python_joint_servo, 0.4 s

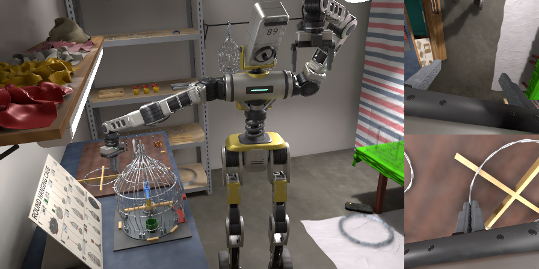R joints 80 49 118 76 -83 -69 -6, 95 -692 33, 7 -4 -100, 83 -55 8, 3. L joints 158 20 -126 75 -30 105 -138, 378 135 532, 0 0 -100, 0 100 0, 110. Torso joints 484. Base. Camera 1556 -231 791, -92 -2 -38, 0 100 -6
right.servo_j([1.396, 0.855, 2.061, 1.335, -1.452, -1.208, -0.106])
right.gripper.move(0.003)
left.servo_j([2.762, 0.351, -2.207, 1.309, -0.529, 1.835, -2.416])
left.gripper.move(0.110)
torso.move(0.484)
base.move(0.000, 0.000, 0.000)

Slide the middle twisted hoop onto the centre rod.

right.servo_j([1.499, 0.788, 1.929, 1.426, -1.478, -1.272, -0.144])
right.gripper.move(0.000)
left.servo_j([2.761, 0.353, -2.208, 1.312, -0.531, 1.832, -2.416])
torso.move(0.485)
